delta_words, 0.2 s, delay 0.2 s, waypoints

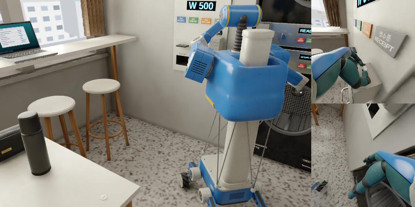R 668 602 1720, 3 98 -21, -16 21 96, 96, tips 15 -12 123, 21 106 124, 4 106 125. L 507 324 2059, 41 69 59, 82 0 -57, 10, tips 17 -29 106, 18 -64 108, 6 -45 64. Base. Camera 679, 0 42 91, 100 0 0

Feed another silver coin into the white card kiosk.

R left 1 tipaway 0 L right 1 down 10 away 1 tipaway 0 close 4t499498498i500504498m500500502 B500500499
